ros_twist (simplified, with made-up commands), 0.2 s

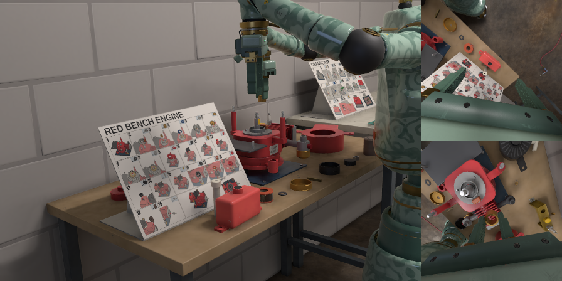R 524 -99 1012, 0 0 -100, 67 -74 0, 28. L 471 403 1112, 0 0 -100, 0 100 0, 110. Base. Camera 303 1546 1263, 24 -94 -24, -97 -23 -5

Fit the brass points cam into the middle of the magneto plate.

right_twist: {linear: {x: 0.022, y: 0.240, z: -0.001}, angular: {x: 0.00, y: 0.00, z: 0.53}}
right_gripper: {position: 0.018}
left_twist: {linear: {x: 0.000, y: 0.000, z: 0.000}, angular: {x: 0.00, y: 0.00, z: 0.00}}
left_gripper: {position: 0.110}
cmd_vel: {linear: {x: 0.000, y: 0.000}, angular: {z: 0.00}}
